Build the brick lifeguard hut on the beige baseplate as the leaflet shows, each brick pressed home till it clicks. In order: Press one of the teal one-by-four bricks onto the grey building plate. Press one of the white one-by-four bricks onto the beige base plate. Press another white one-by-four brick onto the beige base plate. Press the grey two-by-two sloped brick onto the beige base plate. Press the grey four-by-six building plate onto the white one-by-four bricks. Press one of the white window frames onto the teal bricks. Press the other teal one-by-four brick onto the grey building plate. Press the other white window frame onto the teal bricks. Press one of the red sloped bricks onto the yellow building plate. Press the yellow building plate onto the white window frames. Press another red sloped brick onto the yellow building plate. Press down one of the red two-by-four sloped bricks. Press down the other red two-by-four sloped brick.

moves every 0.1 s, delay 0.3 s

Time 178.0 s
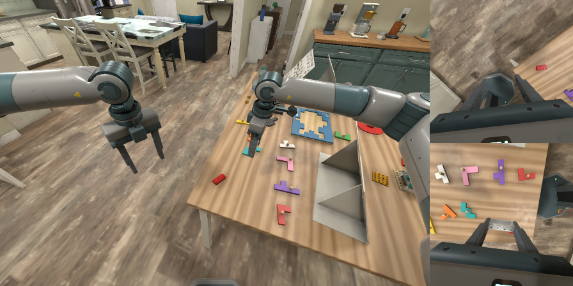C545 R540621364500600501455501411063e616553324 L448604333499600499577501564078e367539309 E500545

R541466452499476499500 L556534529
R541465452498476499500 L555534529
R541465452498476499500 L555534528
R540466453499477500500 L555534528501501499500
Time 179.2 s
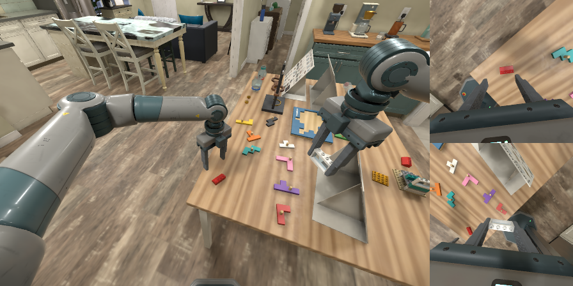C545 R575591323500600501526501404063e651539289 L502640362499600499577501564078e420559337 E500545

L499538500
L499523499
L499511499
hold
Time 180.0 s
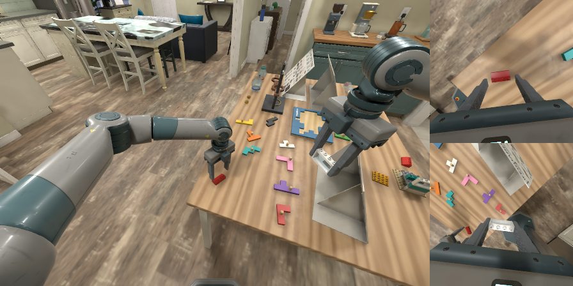C545 R576590323500600500527500404063e651539288 L506662364500600500577500564078e428573336 E500545

hold
R497499499 L497499499
hold
L497499500
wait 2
L499499499
hold
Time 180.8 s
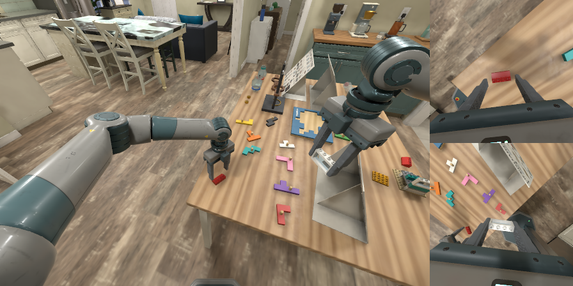C545 R576591323500600500527500404063e651539289 L505662364500600500577500564078e427573336 E500545

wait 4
L500506497
L500514496
L500521495
L500524497
L500524498
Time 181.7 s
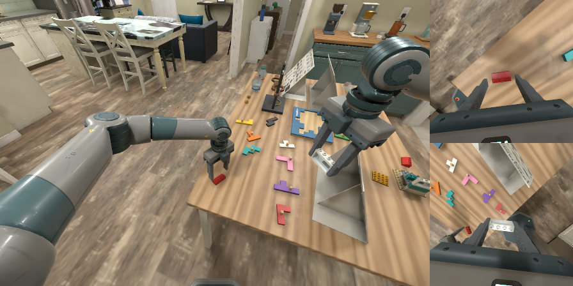C545 R576591323500600500527500404063e651539289 L505662364500600500577500564078e427574336 E500545

L499522498
L499514499
hold
hold
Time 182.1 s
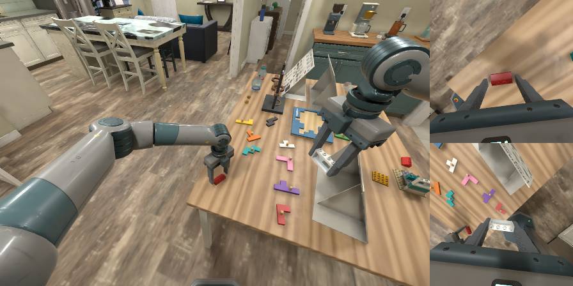C545 R576591323500600500527500404063e651539289 L505670363500600500577500564078e429578335 E500545

L499500499501500500460
L499499499501500500460
L499499499500500500460
L499499499500500500490
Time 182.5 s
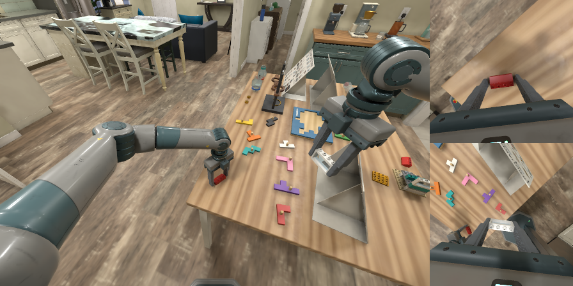C545 R575591323500600500527500404063e651539289 L505673363500600500577500564078e429580334 E500545

L499499499500500500490
L499499499500500500490
L499499499
hold
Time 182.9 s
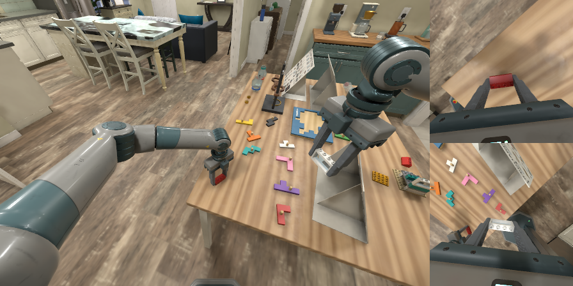C545 R575591323500600500527500404063e651539289 L505674363500600500577500564063e429580334 E500545

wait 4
L499490499
L499479499
L499463499
L499450498
L497439497500499500500
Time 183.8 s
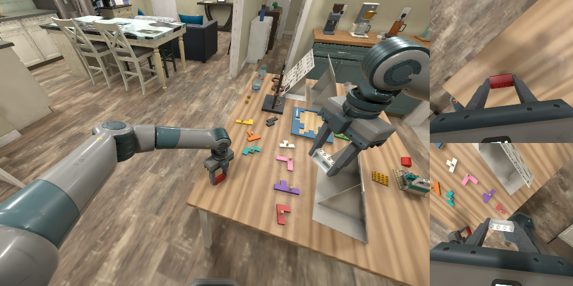C545 R575591323500600500527500404063e651539289 L505672363500600500577500564063e429580334 E500545

L492435495500497500500e486460506
L482436490500493500500
L472440485499489500500
L462447480499485500500
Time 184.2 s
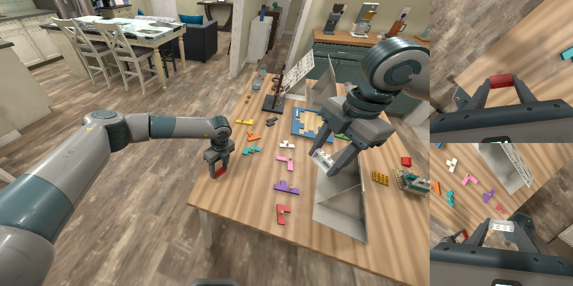C545 R575591323500600500527500404063e651539289 L505657363500600501577500564063e427572336 E500545

L454454476499482500500
L449460473499479500500
L446463472499478500500
L445464471499478500500
